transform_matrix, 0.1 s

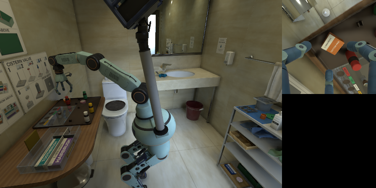R 573 -262 98, 1 -1 -100, -47 88 -1, 76, tips 0 -46 147, 40 23 147, -40 23 146. Base. Camera 72 838 516, -11 -90 -41, -99 13 -2
matrix: -0.883 -0.470 0.006 0.573 -0.470 0.883 -0.011 -0.262 0.000 -0.013 -1.000 0.098; gripper: 0.076; thumb: 0.000 -0.046 0.147; index: 0.040 0.023 0.147; middle: -0.040 0.023 0.146
base: 0.000 0.000 0.000

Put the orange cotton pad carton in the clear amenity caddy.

matrix: -0.895 -0.447 -0.006 0.575 -0.447 0.895 -0.008 -0.270 0.009 -0.004 -1.000 0.076; gripper: 0.077; thumb: 0.000 -0.047 0.147; index: 0.040 0.024 0.146; middle: -0.039 0.024 0.146
